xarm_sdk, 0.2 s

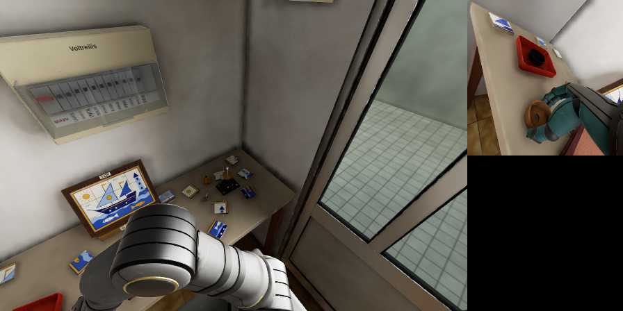R 309 364 19, 0 0 -100, 87 50 0, 46, tips 13 7 105, 20 66 105, 6 66 105. Base. Camera 8 111 699, 61 -43 -66, -58 -82 0
arm.set_servo_cartesian([309.4, 363.7, 19.0, -179.8, 0.0, 119.7])
arm.set_gripper_position(490)
arm.move_thumb(12.7, 7.4, 104.5)
arm.move_index(19.7, 66.5, 104.9)
arm.move_middle(5.6, 66.5, 105.1)
base.move(0.0, 0.0, 0.0)

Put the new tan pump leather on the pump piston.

arm.set_servo_cartesian([309.3, 363.4, 29.3, -179.9, 0.0, 119.7])
arm.set_gripper_position(334)
arm.move_thumb(12.9, 17.1, 104.7)
arm.move_index(19.2, 62.1, 104.4)
arm.move_middle(5.5, 61.1, 103.4)
base.move(-0.1, 0.1, 0.0)
